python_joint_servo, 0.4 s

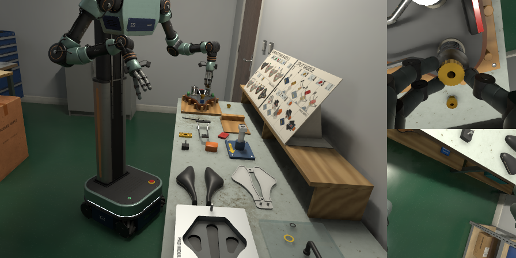R joints -28 27 143 7 -81 53, 380 -300 208, 55 -11 -83, 68 -51 52, 126, tips 0 -75 146, 12 74 147, -12 74 147. L joints -6 37 113 38 -102 -65, 388 376 136, 1 0 -100, -19 98 0, 21, tips 0 21 145, 12 -21 147, -12 -14 145. Torso joints 858. Base. Camera 1164 -1299 557, -42 83 -38, 87 49 9
right.servo_j([-0.490, 0.463, 2.502, 0.115, -1.420, 0.931])
right.gripper.move(0.126)
right.move_thumb(0.000, -0.075, 0.146)
right.move_index(0.012, 0.074, 0.147)
right.move_middle(-0.012, 0.074, 0.147)
left.servo_j([-0.097, 0.653, 1.968, 0.666, -1.781, -1.137])
left.gripper.move(0.021)
left.move_thumb(0.000, 0.021, 0.145)
left.move_index(0.012, -0.021, 0.147)
left.move_middle(-0.012, -0.014, 0.145)
torso.move(0.858)
base.move(0.000, 0.000, 0.000)

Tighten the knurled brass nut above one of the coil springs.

right.servo_j([-0.486, 0.459, 2.500, 0.115, -1.422, 0.927])
left.servo_j([-0.101, 0.653, 1.968, 0.668, -1.783, -1.134])
left.gripper.move(0.034)
left.move_thumb(0.000, 0.026, 0.145)
left.move_index(0.012, -0.024, 0.147)
left.move_middle(-0.012, -0.027, 0.146)
